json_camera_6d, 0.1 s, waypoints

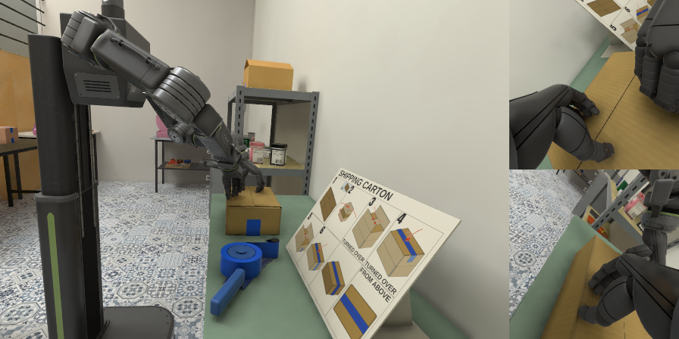R -91 91 984, -2 97 23, 13 -22 97, 26, tips 12 19 104, 17 60 105, 3 57 106, -11 61 102, -23 63 92. L -15 77 1081, -8 99 11, -94 -11 32, 47, tips 13 -9 104, 18 -66 105, 4 -72 105, -10 -71 102, -23 -73 92. Base. Camera 1165, 6 -98 -20
{"right": {"position": [-0.091, 0.091, 0.984], "rotation": [-0.991, -0.051, 0.122, 0.131, -0.222, 0.966], "gripper": 0.026, "thumb": [0.012, 0.019, 0.104], "index": [0.017, 0.060, 0.105], "middle": [0.003, 0.057, 0.106], "ring": [-0.011, 0.061, 0.102], "little": [-0.023, 0.063, 0.092]}, "left": {"position": [-0.015, 0.077, 1.081], "rotation": [-0.330, 0.077, -0.941, -0.941, -0.112, 0.320], "gripper": 0.047, "thumb": [0.013, -0.009, 0.104], "index": [0.018, -0.066, 0.105], "middle": [0.004, -0.072, 0.105], "ring": [-0.010, -0.071, 0.102], "little": [-0.023, -0.073, 0.092]}, "base": [0.000, 0.000, 0.000]}

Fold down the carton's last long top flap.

{"right": {"position": [-0.091, 0.097, 0.985], "rotation": [-0.991, -0.051, 0.125, 0.134, -0.218, 0.967], "gripper": 0.029, "thumb": [0.013, 0.017, 0.105], "index": [0.017, 0.060, 0.105], "middle": [0.003, 0.060, 0.105], "ring": [-0.010, 0.062, 0.103], "little": [-0.023, 0.064, 0.092]}, "left": {"position": [-0.015, 0.085, 1.084], "rotation": [-0.327, 0.076, -0.942, -0.941, -0.123, 0.317], "gripper": 0.050, "thumb": [0.012, -0.007, 0.104], "index": [0.017, -0.070, 0.105], "middle": [0.003, -0.068, 0.106], "ring": [-0.010, -0.072, 0.102], "little": [-0.023, -0.074, 0.092]}, "base": [0.000, 0.000, 0.000]}
